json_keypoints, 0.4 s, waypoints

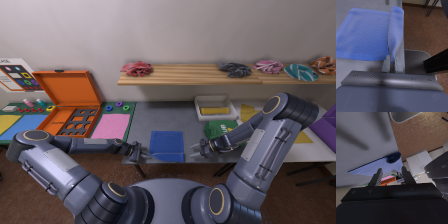R 338 -152 78, -1 77 -64, -95 19 23, 55. L 334 133 21, 1 -76 -65, -100 -1 0, 10. Base. Head 0 48. Camera 51 0 773, 67 0 -74, 0 -100 0
{"right": {"points": [339.1, -244.0, 155.1, 374.0, -159.1, 69.3, 302.7, -145.0, 86.8]}, "left": {"points": [333.8, 223.8, 99.4, 319.5, 132.7, 21.2, 349.4, 132.9, 21.2]}, "base": [0.0, 0.0, 0.000], "head": [0.002, 0.837]}

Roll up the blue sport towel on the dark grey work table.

{"right": {"points": [338.9, -237.7, 155.4, 372.5, -133.3, 92.8, 303.8, -158.5, 63.5]}, "left": {"points": [333.7, 223.7, 99.2, 321.9, 132.9, 20.7, 347.0, 133.1, 20.6]}, "base": [0.2, -0.1, 0.000], "head": [0.005, 0.836]}
